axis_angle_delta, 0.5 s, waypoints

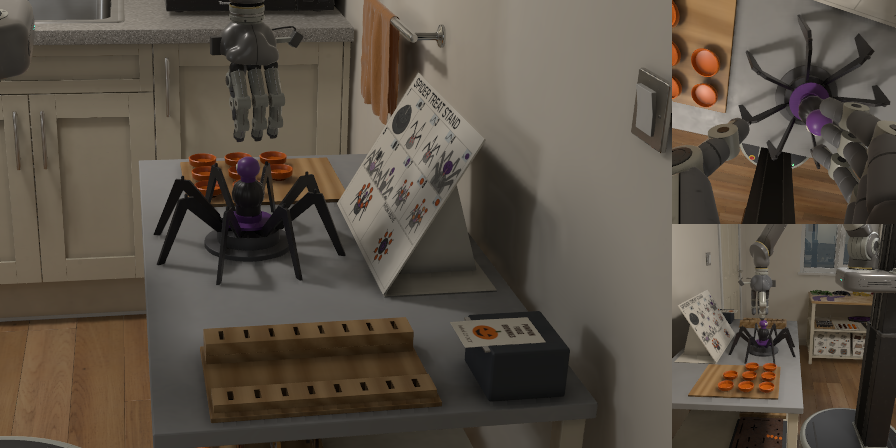R 521 69 216, 1 0 -100, 17 -98 0, 81, tips 0 -51 176, 30 47 178, 0 53 178, -30 47 178. Base. Camera 263 -1825 781, 20 91 -37, 98 -21 3

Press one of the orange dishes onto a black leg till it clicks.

position: 1.7 13.6 -4.9; rotation: -0.01 0.02 1.00 15.9; gripper: 7.8; thumb: 0.0 0.0 0.0; index: 0.0 0.1 0.0; middle: 0.0 -0.3 0.0; ring: 0.0 0.2 0.0
base: 0.0 0.0 0.0
